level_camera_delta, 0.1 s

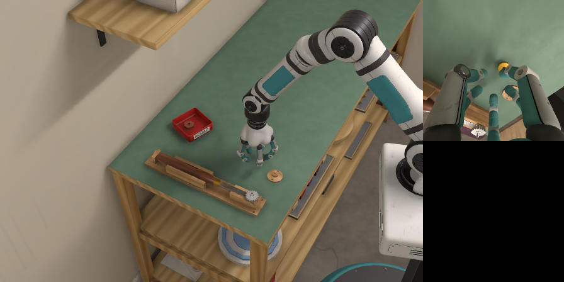R 87 1342 1196, 0 100 0, 68 0 -73, 46, tips 0 -31 147, 29 -10 147, 19 25 146, -18 25 147, -30 -10 147. Base. Camera 1393, -3 73 69, 100 5 0

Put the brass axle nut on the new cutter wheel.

R513500518500505500501t500500500i500500500m500500500r500500500l499500500 B500500500
